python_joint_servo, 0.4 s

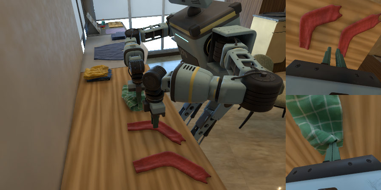R joints 108 1 -102 88 85 -78 6, 424 68 860, 0 -1 -100, -99 14 0, 0. L joints 112 74 -91 116 -92 88 -139, 424 386 952, 0 1 -100, 0 100 1, 16. Torso joints 438. Base. Camera 580 905 1445, -18 -82 -55, -97 23 -4
right.servo_j([1.883, 0.018, -1.783, 1.538, 1.489, -1.362, 0.103])
right.gripper.move(0.000)
left.servo_j([1.951, 1.298, -1.584, 2.018, -1.599, 1.544, -2.423])
left.gripper.move(0.016)
torso.move(0.438)
base.move(0.000, 0.000, 0.000)

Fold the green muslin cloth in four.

right.servo_j([1.880, 0.017, -1.781, 1.539, 1.489, -1.364, 0.104])
